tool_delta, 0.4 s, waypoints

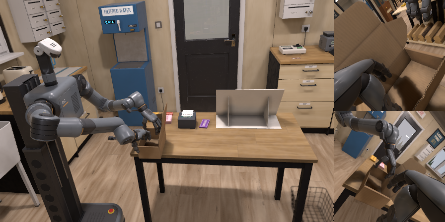R -204 764 1170, 12 95 27, 34 -30 89, 70, tips 17 3 124, 27 89 125, 6 90 125, -16 90 121. L -165 819 1399, -4 100 1, -88 -4 47, 70, tips 17 -3 124, 27 -90 125, 6 -90 125, -16 -90 121. Base. Camera 1725, -4 44 90, 100 8 0

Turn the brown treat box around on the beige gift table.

R500500500500500500501t500500500i500500501r500500500 L497498589500500500499t500499500i500500500m500500500r500500500 B500500500
